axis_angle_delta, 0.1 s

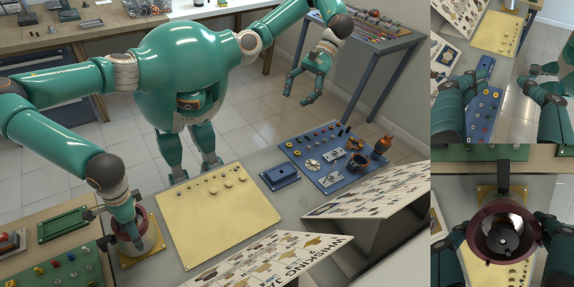R 486 -347 81, 0 -1 -100, -100 -6 0, 104, tips 0 -61 146, 12 60 147, -12 60 147. L 378 242 237, 16 -62 -76, -97 -26 1, 50, tips 0 34 146, 12 -33 147, -12 -33 147. Base. Camera 849 -295 709, -61 32 -72, 46 89 1

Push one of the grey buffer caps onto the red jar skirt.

right position: 0.0 0.0 0.4; gripper: 10.3; thumb: 0.0 0.1 0.0; index: 0.0 0.0 0.0; middle: 0.0 0.0 0.0
left position: 0.0 0.0 0.0; gripper: 5.0; thumb: 0.0 0.1 0.0; index: 0.0 0.0 -0.1; middle: 0.0 0.0 -0.1
